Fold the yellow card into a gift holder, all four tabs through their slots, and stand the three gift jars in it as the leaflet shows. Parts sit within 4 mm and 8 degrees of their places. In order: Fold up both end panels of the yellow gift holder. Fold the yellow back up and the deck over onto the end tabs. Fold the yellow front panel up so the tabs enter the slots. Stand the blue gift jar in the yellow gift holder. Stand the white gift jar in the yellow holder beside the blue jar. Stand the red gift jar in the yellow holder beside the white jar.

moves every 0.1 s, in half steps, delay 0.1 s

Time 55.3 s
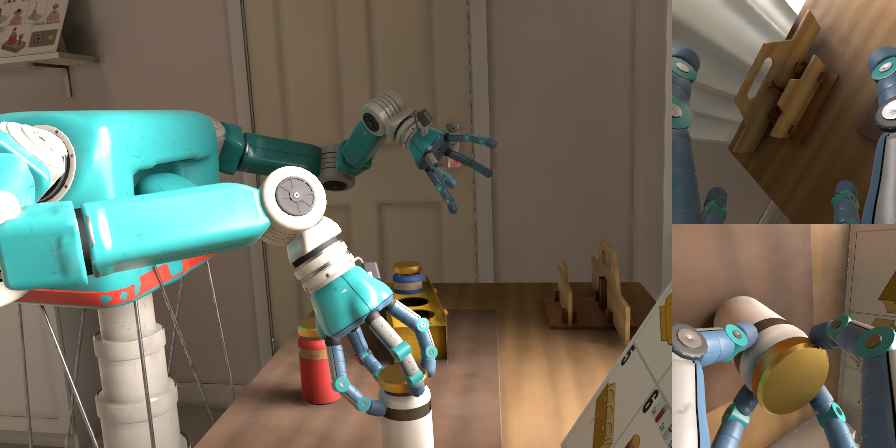C510 R512568399550584480529462412048t500468623i530500622m500530622r468500623e417525387 L558531531565558450439500421126t500572623i572500623m500427623r432500626e498530619

Ri481500493r521500492 Lr496500497
R498494501 Lr496500497
R498486501 Lr496500497
R499474503500498500500 Lr496500497
R500456509500494500500 Lr496500497
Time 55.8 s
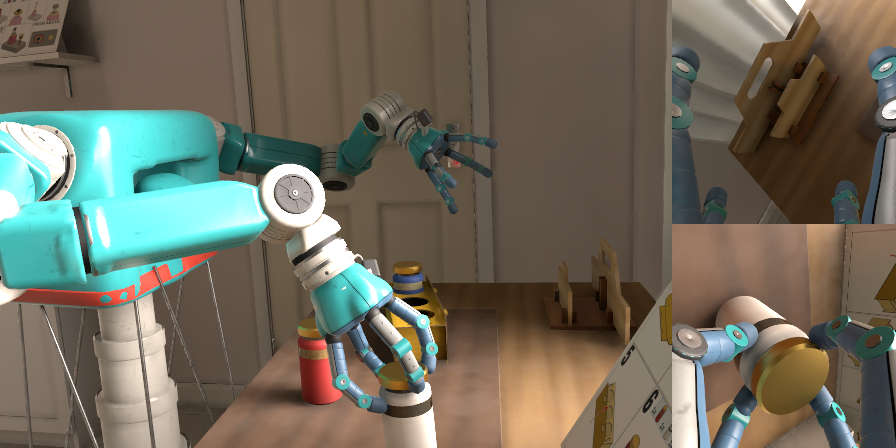C510 R513566399551584480528462412048t500468623i530500622m500530622r468500623e417525387 L558531531565558450439500421126t500572623i572500623m500427623r432500626e498530619

R502444526500490500500 Lr495500497
R505448560500486500500 Lr495500497
R513456589500482500500 Lr495500497
R515466602500480500500 Lr496500497
R513474603500482500500 Lr496500497
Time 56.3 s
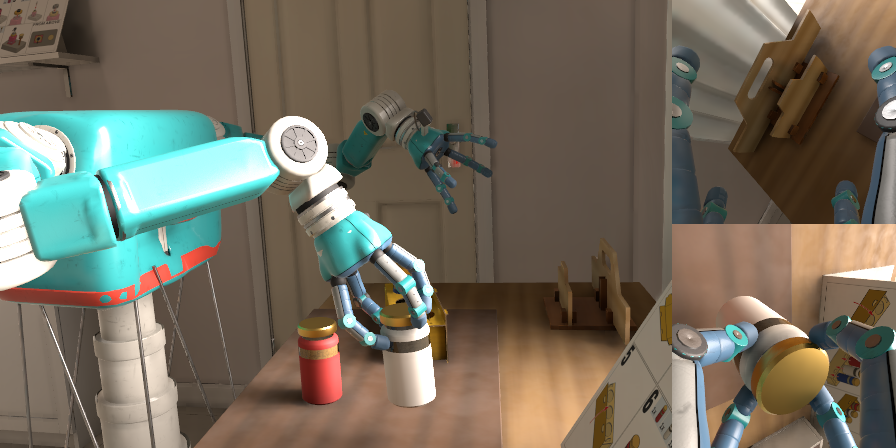C510 R515555414553584486539462416048t500469623i530500622m500530622r468500623e422521388 L558531531565558450439500421126t500572623i572500623m500427623r432500626e498530619

R513476603500482500500e555512529 Lr496500497
R515476602500482500500 Lr496500497
R515478602500482500500 Lr496500497
R514478605499480498500 Lr495500497
R514478605501480497500 Lr495500497
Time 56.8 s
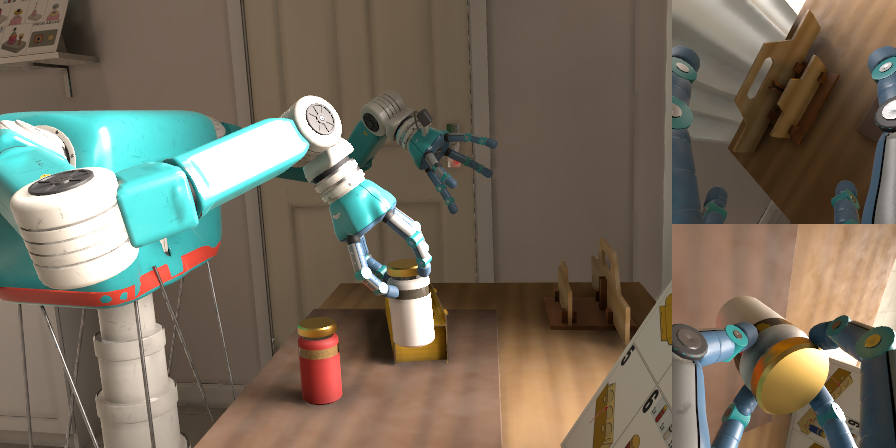C510 R519549443554584495553462425048t500469623i530500622m500530622r468500623e437522396 L558531531565558450439500421126t500572623i572500623m500427623r432500626e498530618

R514480605502482499500i481499493m499481493r521499492 Lr495500497
R513482603500482500500i481499493m499481493r521499492 Lr496500497
R513482603500482500500i481499493m499481493r521499492 Lr496500497
R513482603500482500500i481499493m499481493r521499492e552502564 Lr496500497
R514486600500482500500i481498493m499481493r521498492e548502565 Lr496500497
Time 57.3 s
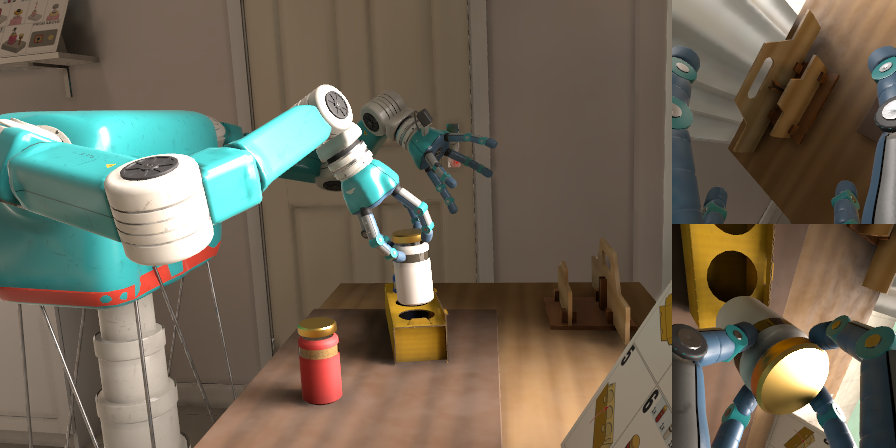C510 R524545472554584505566461435048t500468623i530500622m500530622r468500623e453521410 L558531531565558450439500421126t500572623i572500623m500427623r432500626e498530619

R513492588502484499500i481498493m499481493r521498492 Lr496500497
R509498572502486499500i481498493m499481493r521498492 Lr495500497
R504502554500490500500i481498493m499481493r521498492 Lr495500497
R503504537500494500500i481498493m499481493r521498492 Lr495500497
R500502518i481498493m499481493r521498492 Lr496500497
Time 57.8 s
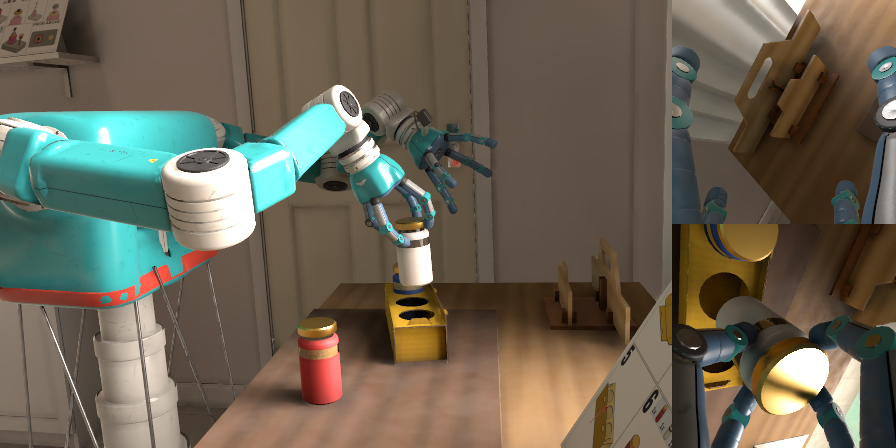C510 R527545492553584512573462444048t500468623i530500622m500530622r468500623e463521425 L558531531565558450439500421126t500572623i572500623m500427623r432500626e498530618

Ri481498493m499481493r521498492 Lr496500497
Ri481498493m499481493r521498492 Lr496500497
Ri481498493m498481493r521498492 Lr496500497
R499500503i481498493m498481493r521498492 Lr495500497
R496518506497500508500i481498493m498481493r521498492 Lr495500497
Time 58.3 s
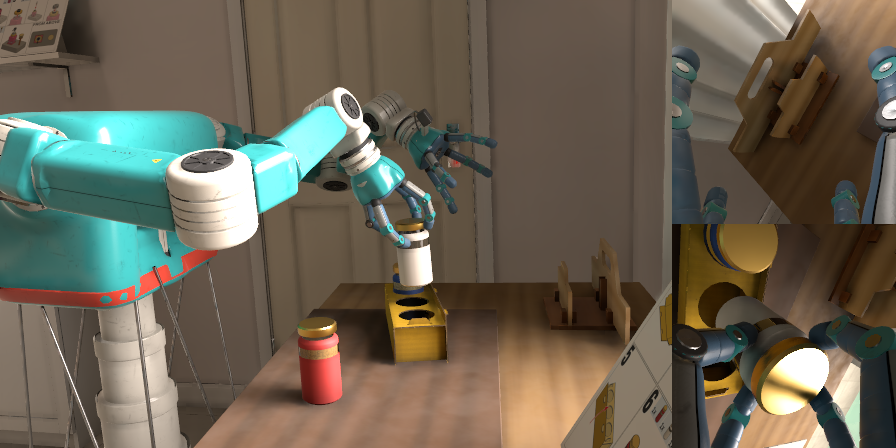C510 R527546493553584512574462444048t500468623i530500622m500530622r468500623e464521427 L558531531565558450439500421126t500572623i572500623m500427623r432500626e498530619

R496530509496500513500i481498493m498481493r521498492 Lr495500497
R497526508i481498494m498481494r521498492 Lr496500497
R497518504i481497494m498481494r521498492 Lr496500497
R497514499i481497493m498481493r521497492 Lr496500497
R498516501i481497493m498481493r521497492 Lr496500497
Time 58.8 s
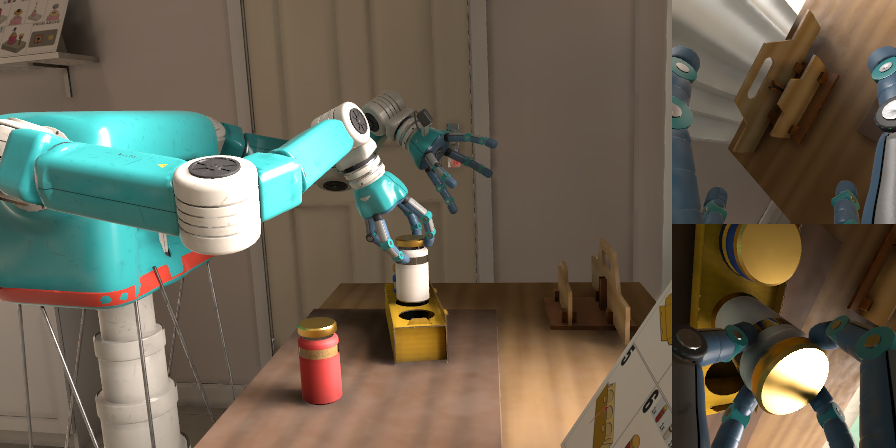C510 R527553495548587511576465445048t500469623i530500622m500530622r468500623e465524429 L558531531565558450439500421126t500572623i572500623m500427623r432500626e498530619

R498528501i481497493m498481493r521497492 Lr496500497
R497538499i481497493m498481493r521497492 Lr495500497
R497544499i481497493m498481493r522497492 Lr495500497
R498540501i481497493m498481493r521497492 Lr495500497
R498530501i481497493m498481493r521497492 Lr496500497
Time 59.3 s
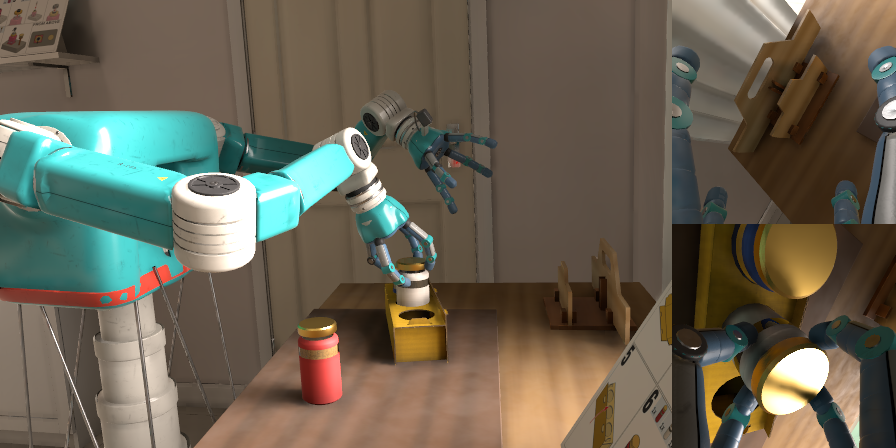C510 R527564494548587511576465445048t500469623i530500622m500530622r468500623e463528429 L558531531565558450439500421126t500572623i572500623m500427623r432500626e498530619

R498516501i481497493m498481493r521497492 Lr496500497
R498508501i481497493m498481493r522497492 Lr496500497
R498504501i481497493m498481493r522497492e497512504 Lr496500497
Ri481497493m498481493r522497492 Lr496500497
Ri481497493m498482493r522497491 Lr495500497
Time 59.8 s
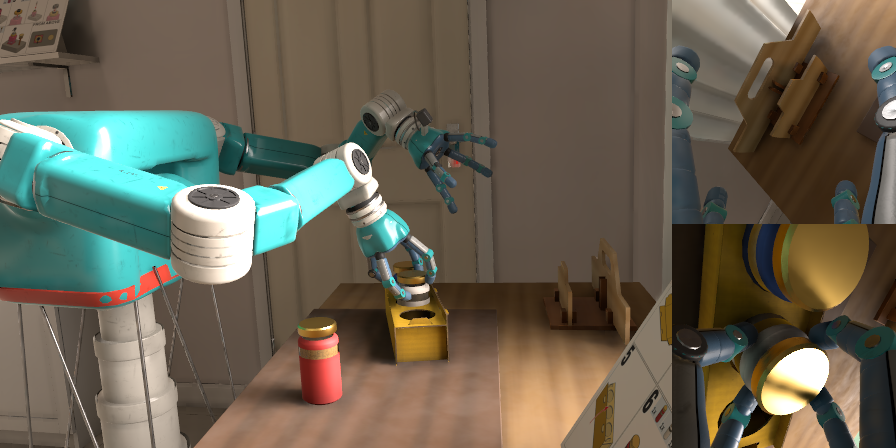C510 R527568495548587511576465445048t500469623i530500622m500530622r468500623e462532429 L558531531565558450439500421126t500572623i572500623m500427623r432500626e498530619

Ri482497493m498482493r522497491 Lr495500497
Ri482497494m498482494r522497492 Lr495500497
Rt500510497i488498496m498488496r515498495 Lr496500497
Rt500502499i497499499m500497499r504499499 Lr496500497
Rt500499500i501500500m500501500r499500500 Lr496500497
Rt500498500i502500500m500502500r498500500 Lr496500497
Rt500497500i503500500m500503500r497500500 Lr496500497
Rt500495500i506500500m500506500r495500500 Lr495500497
R498498501t500492500i508500500m500508500r492500500 Lr495500497
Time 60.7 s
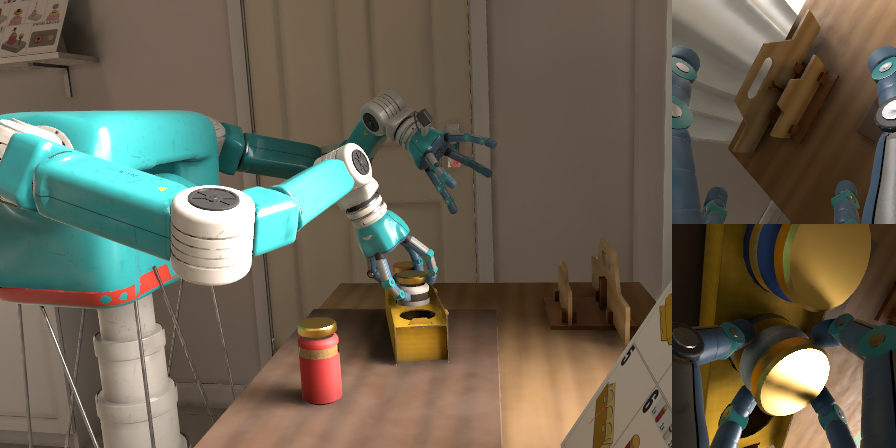C510 R527568495548587511576465445054t500466623i533500622m500533622r465500623e462532429 L558531531565558450439500421126t500572623i572500623m500427623r432500626e498530618

Rt500494501i507500501m500507501r494500501 Lr495500497
Lr496500497
Rt500499500r499500500 Lr496500497
Lr496500497
R498492501 Lr496500497
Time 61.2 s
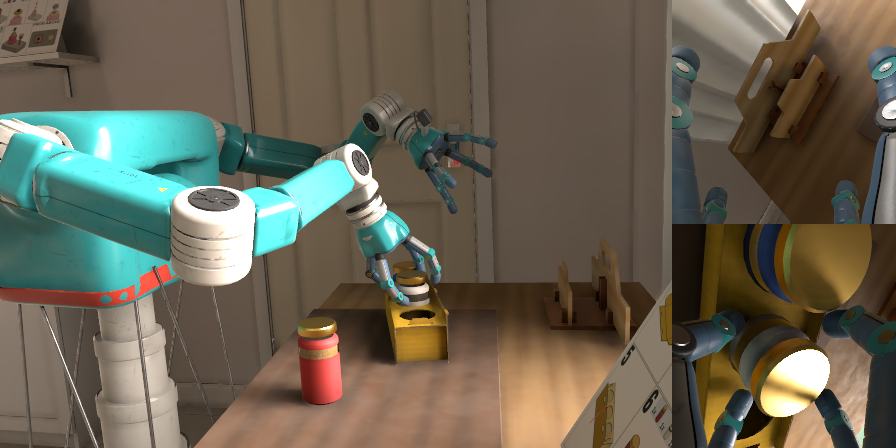C510 R527568495548587511576465445069t500458623i541500623m500541623r458500623e462532429 L558531531565558450439500421126t500572623i572500623m500427623r432500626e498530618

R500484500 Lr496500497
R499466498 Lr495500497
R497450499 Lr495500497
R490442498 Lr495500497
R480438487500502500500 Lr496500497
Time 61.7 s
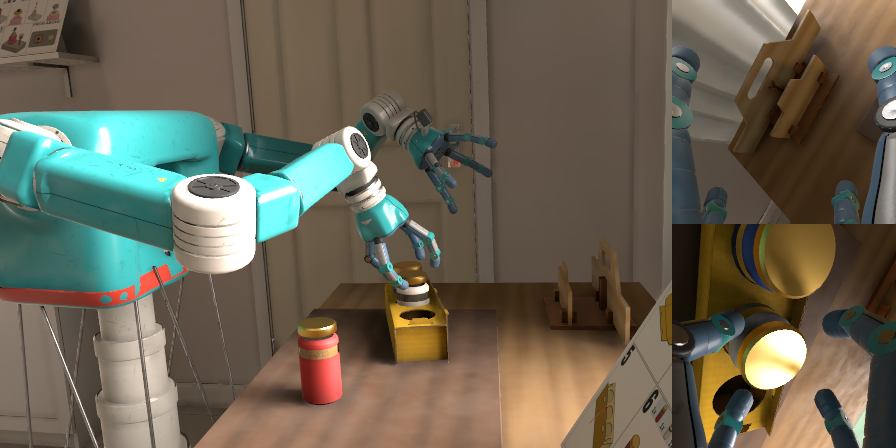C510 R527560494548587511576465445069t500458623i541500623m500541623r459500623e463529429 L558531531565558450439500421126t500572623i572500623m500427623r432500626e498530619

R465436466499510498500 Lr496500497
R450442445499518498500 Lr496500497
R443460430499520498500 Lr496500497
R438480421499522498500e456504435 Lr495500497
R435490419500522496500 Lr495500497
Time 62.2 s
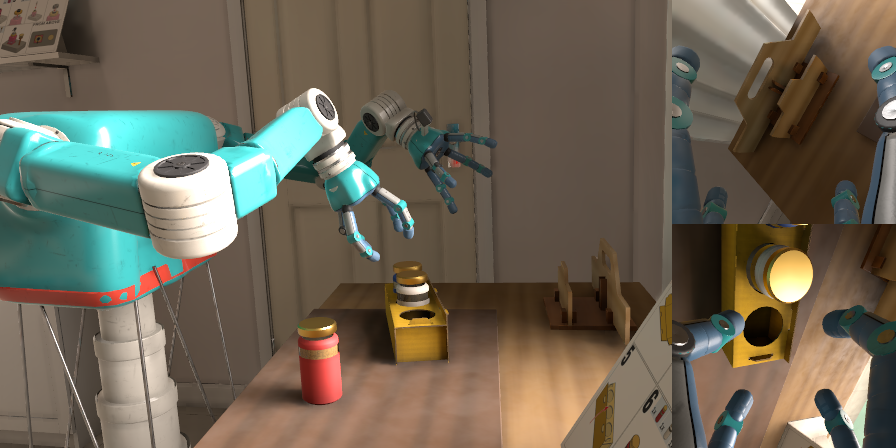C510 R515547481550586504567464436069t500458623i541500623m500541623r459500623e459522418 L558531531565558450439500421126t500572623i572500623m500427623r432500626e498530619

R435496419500522496500 Lr495500497
R435498419499522498500 Lr496500497
R436502418499522498500 Lr496500497
R437510420499522498500 Lr496500497
R440518425499520498500 Lr496500497
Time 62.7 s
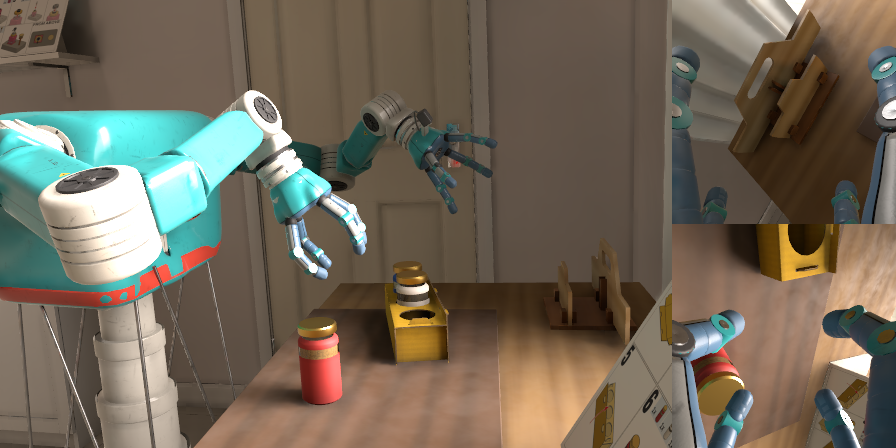C510 R497547458553584494551462423069t500458623i541500623m500541623r459500623e442523400 L558531531565558450439500421126t500572623i572500623m500427623r432500626e498530619

R449528438499514498500 Lr496500497
R461532453499510498500 Lr495500497
R472530467 Lr495500497
R483522479 Lr495500497
R493510490 Lr496500497
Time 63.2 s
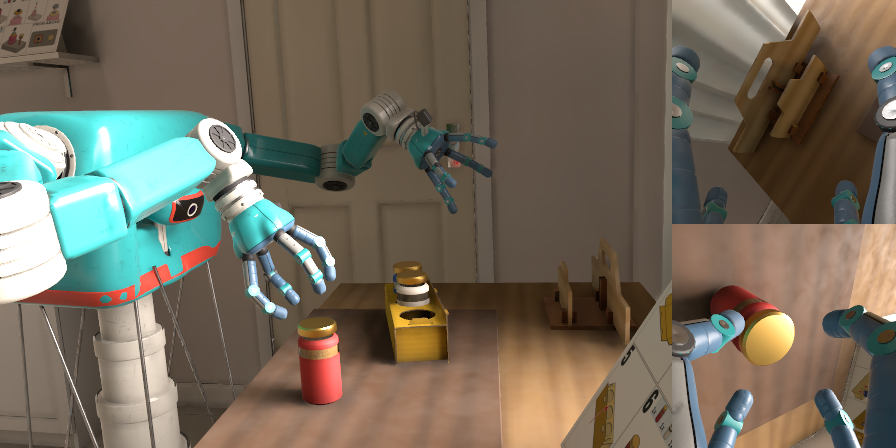C510 R486555444553584488543461418069t500458623i541500623m500541623r459500623e423524389 L558531531565558450439500421126t500572623i572500623m500427623r432500626e498530619

Lr496500497
Lr496500497
Lr496500497
R501502502 Lr496500497
R508520503 Lr495500497
R514534502 Lr495500497
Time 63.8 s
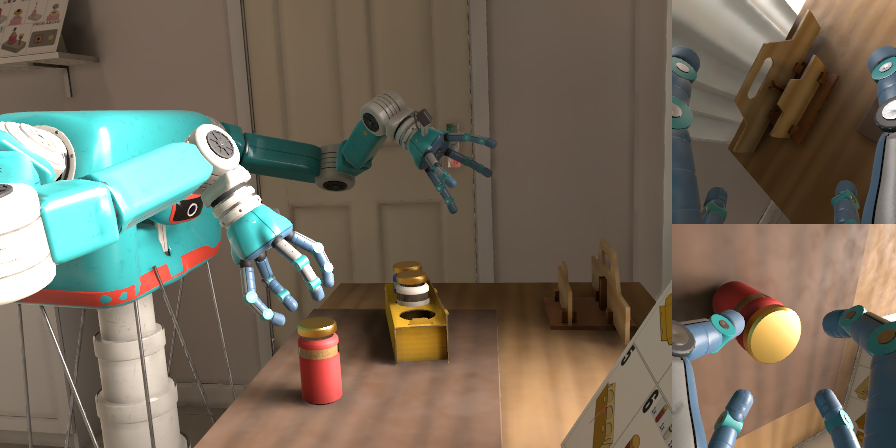C510 R486557443553584488543461419069t500458623i541500623m500541623r459500623e421524388 L558531531565558450439500421126t500572623i572500623m500427623r432500626e498530619

R513540500502500499500 Lr495500497
R511538499 Lr496500497
R504530500500500500500 Lr496500497
R501520502 Lr496500497
R500510500 Lr496500497
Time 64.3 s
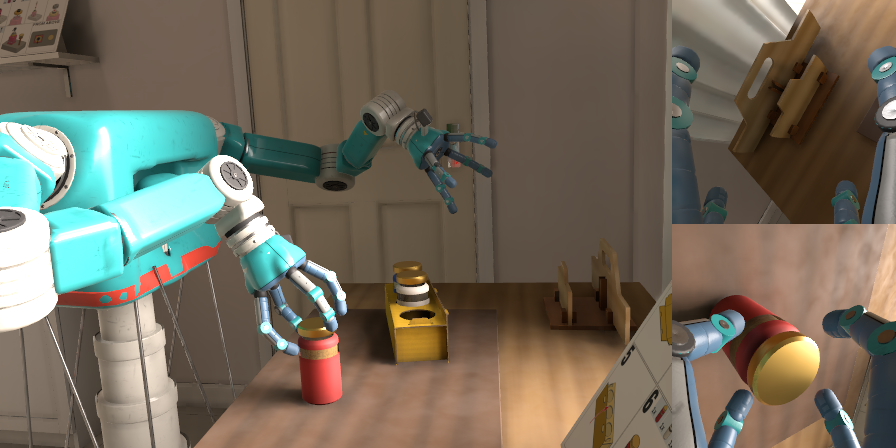C510 R490567443553584489543462418069t500458623i541500623m500541623r459500623e421530389 L558531531565558450439500421126t500572623i572500623m500427623r432500626e498530619

Lr496500497
Lr495500497
R498496501 Lr495500497
Rt500506500i494500500m500494500r506500500 Lr495500497
Rt500512500i488500500m500488500r512500500 Lr496500497
Rt500512500i488500500m500488500r512500500 Lr496500497
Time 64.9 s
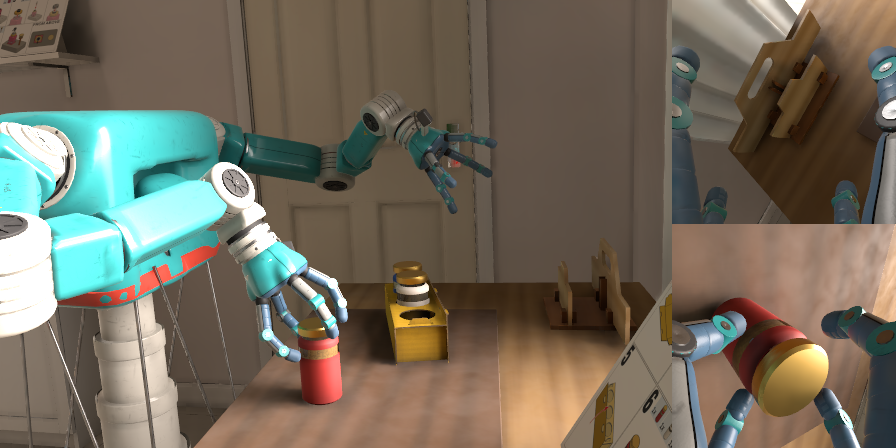C510 R490568443553584489543462418064t500461623i539500623m500539623r461500623e421531390 L558531531565558450439500421126t500572623i572500623m500427623r432500626e498530619

Rt500508500 Lr496500497
Rt500503499i494500498m500494498r507500498 Lr496500497
Rt500509496i486500494m500485494r516500494 Lr496500497
Rt500515494i479500491m500478491r523500491 Lr495500497
Rm500480492 Lr495500497
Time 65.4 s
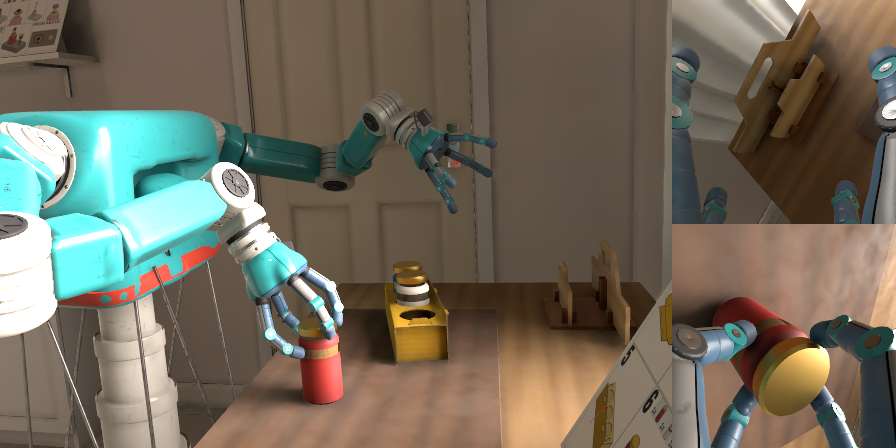C510 R490569443553584489543462418049t500468623i531500623m500530623r467500623e421531390 L558531531565558450439500421126t500572623i572500623m500427623r432500626e498530619

Lr495500497
Ri481500493m500482493 Lr496500497
R498494501e498506501 Lr496500497
R498486501 Lr496500497
R498476501 Lr496500497
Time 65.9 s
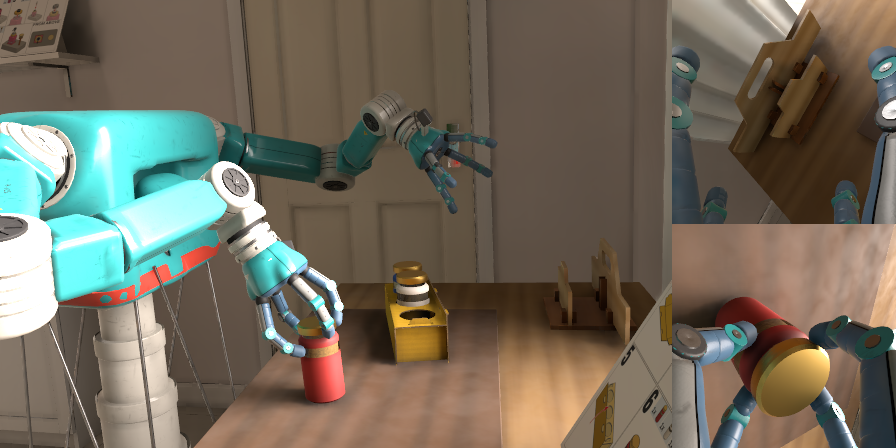C510 R490568443553584489543462418048t500468623i530500622m500530622r467500623e421531390 L558531531565558450439500421126t500572623i572500623m500427623r432500626e498530619

R501460502500496500500 Lr495500497
R510446511500490500500 Lr495500497
R530442530500486500500 Lr495500497
R550446547500484500500 Lr496500497
R561456555500484500500i481499493m499482494r522499492 Lr496500497
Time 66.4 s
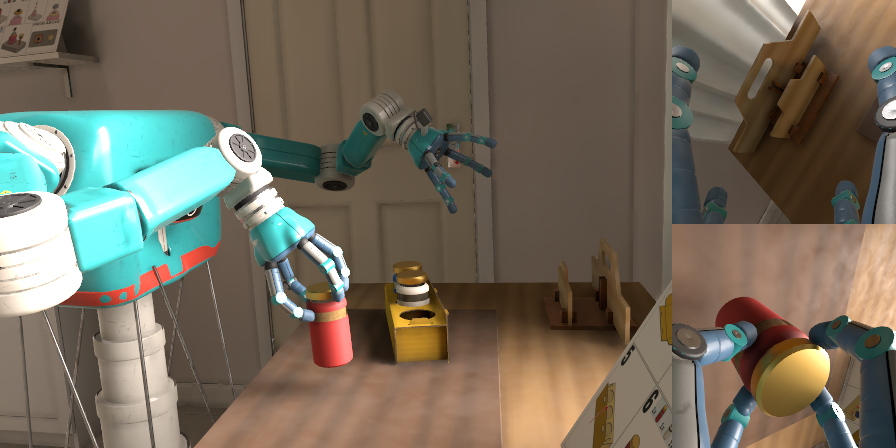C510 R495556448554584493549462422048t500468623i530500622m500530622r467500623e426527391 L558531531565558450439500421126t500572623i572500623m500427623r432500626e498530619

R563462558502484499500i481499493m499482494r522499492 Lr496500497
R562466561502484499500i481498493m499482494r522498492 Lr496500497
R563468560499484498500i481498493m499482494r522498492 Lr496500497
R563470560499484498500i481498493m499482494r522498492 Lr495500497
R561474559500484500500i481498493m499482494r522498492 Lr495500497
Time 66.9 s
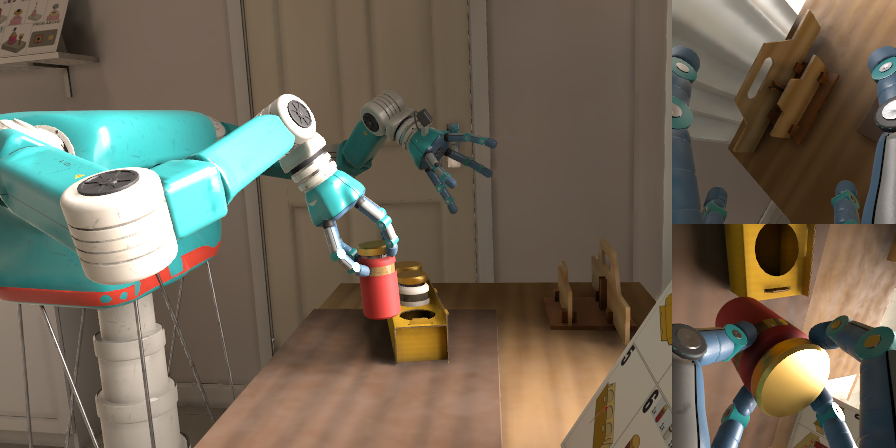C510 R513548464554584501561462430048t500468623i530500622m500530622r467500623e445524403 L558531531565558450439500421126t500572623i572500623m500427623r432500626e498530619

R555480553502486499500i481498493m499482494r522498492 Lr495500497
R544488543502488499500i481498493m499482494r522498492 Lr496500497
R531498531499492498500i481498494m499482494r522498492 Lr496500497
R519506520499494498500i481498494m498482494r522498492 Lr496500497
R509504509i481498494m498482494r522498492 Lr496500497
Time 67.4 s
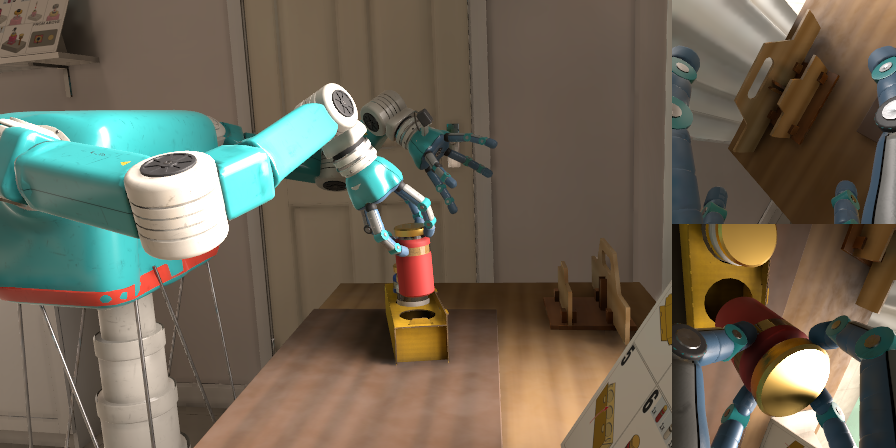C510 R526546476554584507568462437048t500468623i530500622m500530622r467500623e457521415 L558531531565558450439500421126t500572623i572500623m500427623r432500626e498530619

Ri481497493m498482494r522497492 Lr496500497
Ri481497493m498482494r522497492 Lr495500497
Ri481497493m498482494r522497492 Lr495500497
R496500502501500502500i481497493m498482494r522497492 Lr495500497
R496518506500500509500i482497493m498483494r522497492 Lr496500497
R497530508499500512500i482497493m498483494r522497492e508516516 Lr496500497
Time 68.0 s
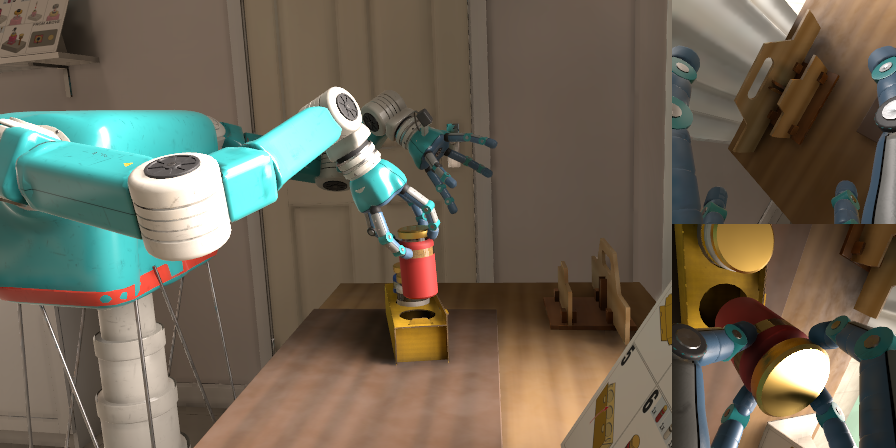C510 R526547477554584508569462438048t500468623i530500623m500530622r467500623e457522416 L558531531565558450439500421126t500572623i572500623m500427623r432500626e498530619

R498526505i482497493m498483494r522497492e503520510 Lr496500497
R499518503i482497494m498483494r522497492 Lr496500497
R498514501i482497493m498483494r522497491 Lr496500497
R497518499i482496493m498483494r522497491 Lr495500497
R498528501i482496493m498483494r522496491 Lr495500497
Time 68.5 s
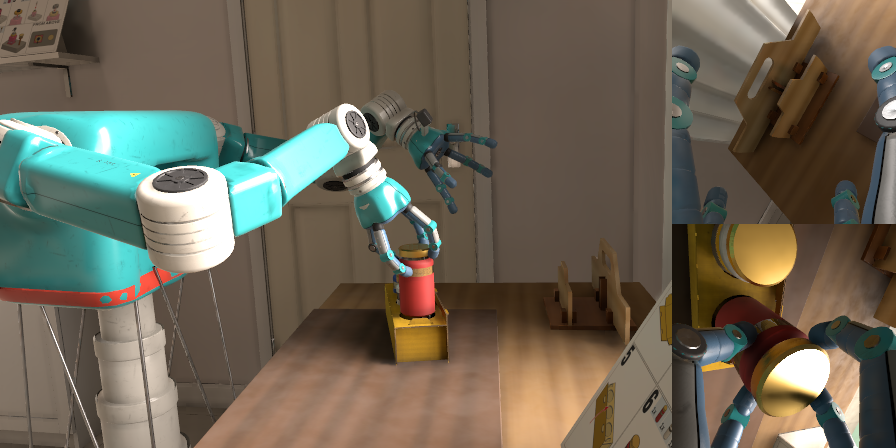C510 R527554478549587507570465438048t500468623i530500622m500530622r467500623e458526418 L558531531565558450439500421126t500572623i572500623m500427623r432500626e498530619

R498536501t500515494i482496493m498483494r522496491 Lr495500497
R496542502i482496493m498483494r522496491 Lr496500497
R496542500i482496493m498483494r522496491 Lr496500497
R497530499i482496493m498483494r522496491 Lr496500497
R498516501i482496493m498483494r522496491 Lr496500497
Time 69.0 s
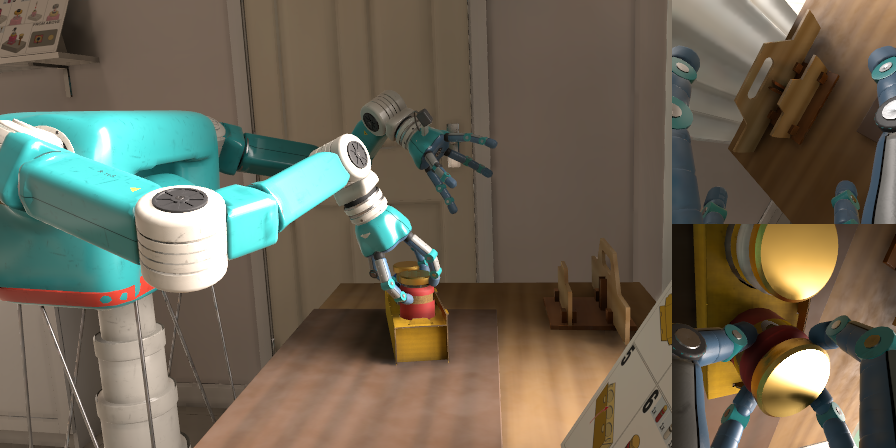C510 R526565478549587507571466438048t500468622i530500622m500530622r468500622e456531418 L558531531565558450439500421126t500572623i572500623m500427623r432500626e498530619

R498508501i482496493m497483494r522496491 Lr496500497
R498504501i482496494m497483495r522496492 Lr495500497
Ri482496494m497483495r522496492 Lr495500497
Ri482496494m497483495r522496492 Lr495500497
Ri482496494m497483494r522496491 Lr496500497
Ri482496494m497483494r522496491 Lr496500497
Rt500510497i488497497m498489497r515497495 Lr496500497
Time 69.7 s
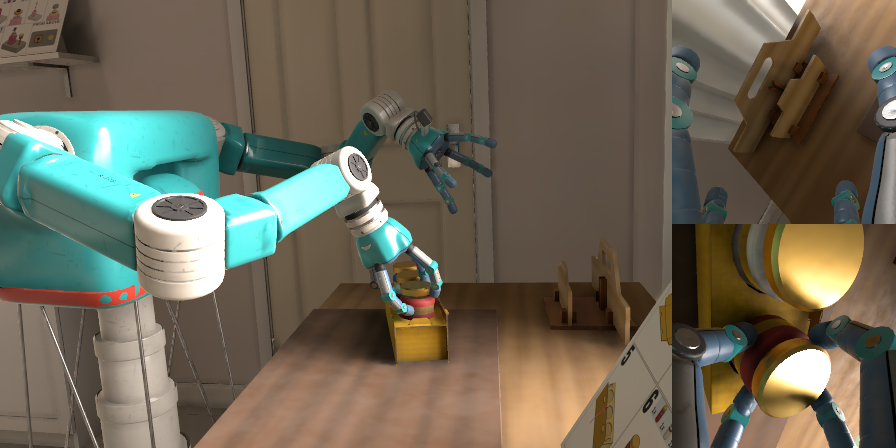C510 R526568478549587507571465438048t500468622i530500622m500530622r468500622e456533418 L558531531565558450439500421126t500572623i572500623m500427623r432500626e498530619

Rt500502499i497499499m500497499r504499499 Lr496500497
Rt500499500i501500500m500501500r499500500 Lr495500497
Rt500498500i502500500m500502500r498500500 Lr495500497
Rt500497500i503500500m500503500r497500500 Lr495500497
Rt500495500i506500500m500507500r495500500 Lr496500497
Rt500492500i508500500m500509500r493500500 Lr496500497
R498498501t500495501 Lr496500497
Rr497500501 Lr496500497
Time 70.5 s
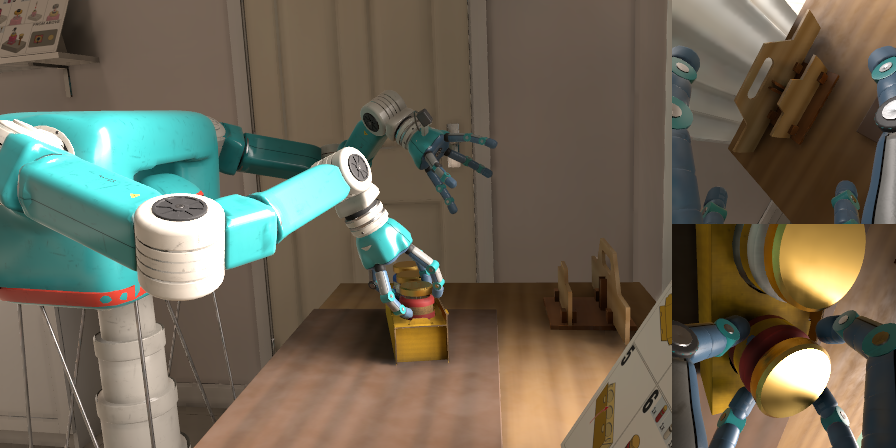C510 R526568478549587507571465438062t500461622i537500623m500537623r462500623e456533418 L558531531565558450439500421126t500572623i572500623m500427623r432500626e498530618

Rm500502501 Lr496500497
R498496501 Lr495500497
R498492501i501500501 Lr495500497
R498482501 Lr495500497
R499466498 Lr496500497
R496452497 Lr496500497
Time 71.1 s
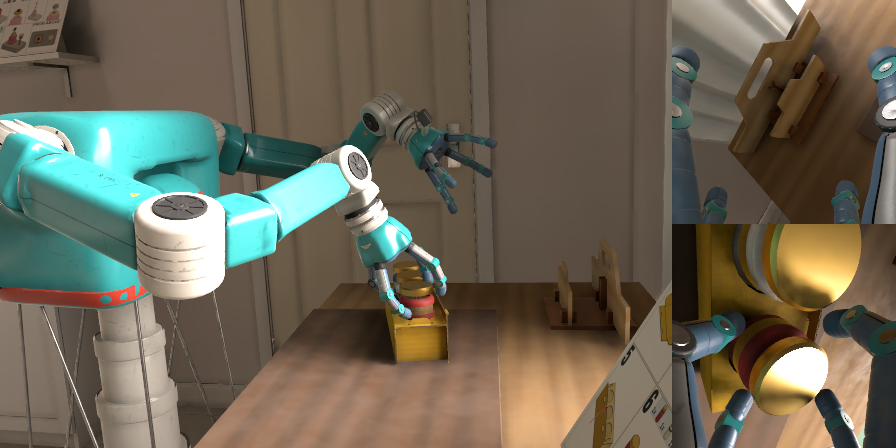C510 R526567478549587508571465438069t500459623i542500623m500541623r459500623e456532418 L558531531565558450439500421126t500572623i572500623m500427623r432500626e498530618

R492444497 Lr496500497
R482442487500502500500 Lr496500497
R470442463500506500500e481480467 Lr496500497
R459446440500508500500 Lr495500497
R453454429501510502500 Lr495500497
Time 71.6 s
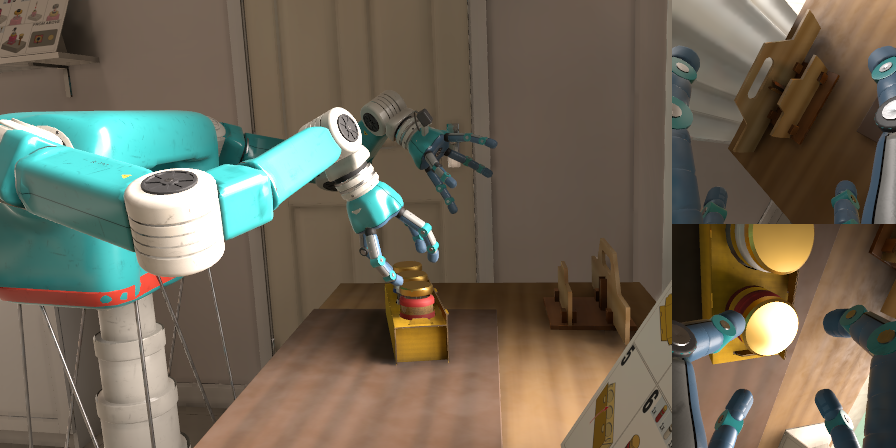C510 R523553474549587507569465437069t500459623i542500624m500541623r459500623e455525414 L558531531565558450439500421126t500572623i572500623m500427623r432500626e498530619

R455460428500510500500 Lr495500497
R461466435498508501500 Lr496500497
R468472445498506501500 Lr496500497
R476478461500506500500 Lr496500497
R483486475 Lr496500497
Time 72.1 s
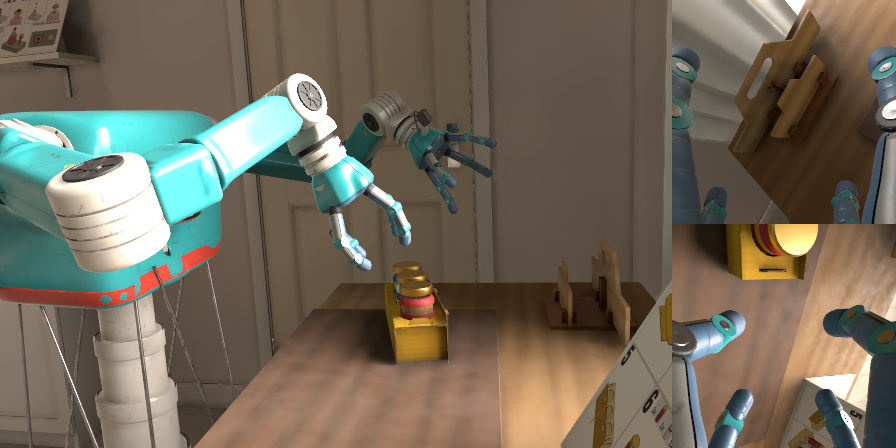C510 R512543455550587502564465431069t500459623i542500624m500541623r459500623e443520400 L558531531565558450439500421126t500572623i572500623m500427623r432500626e498530619

R491492487 Lr496500497
Lr495500497
Lr495500497
Lr495500497
Lr496500497
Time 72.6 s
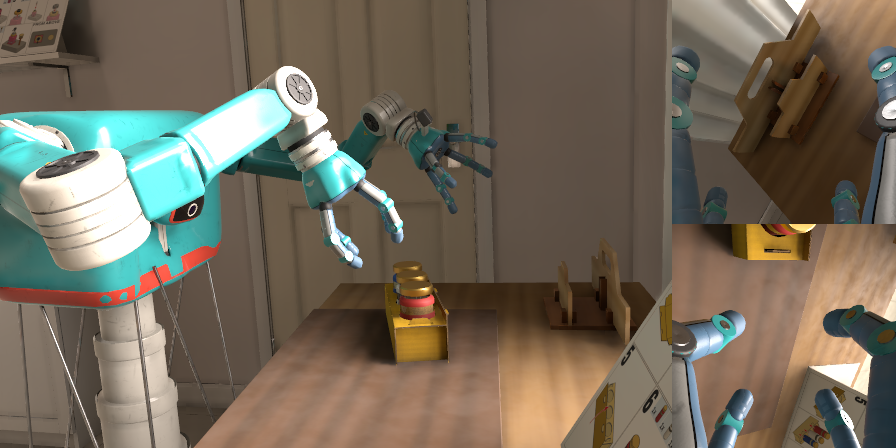C510 R510542452549587502563466430069t500459623i542500624m500541623r459500623e440518397 L558531531565558450439500421126t500572623i572500623m500427623r432500626e498530619

Lr496500497
Lr496500497
Lr496500497
Lr496500497
Lr495500497
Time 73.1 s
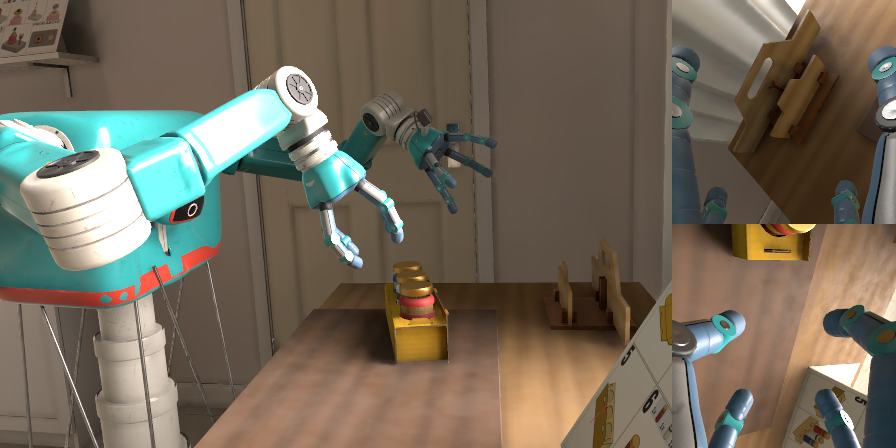C510 R510542452549587502563466430069t500459623i542500624m500541623r459500623e440518398 L558531531565558450439500421126t500572623i572500623m500427623r432500626e498530618

Lr495500497
Lr495500497
Lr496500497
Lr496500497
Lr496500497
Lr496500497
Lr495500497
Lr495500497
Lr495500497
Lr496500497
Lr496500497
Lr496500497
Lr496500497
Lr496500497
Lr495500497
Lr495500497
Lr495500497
Lr496500497
Lr496500497
Lr496500497
Lr496500497
Lr496500497
Lr495500497
Lr495500497
done
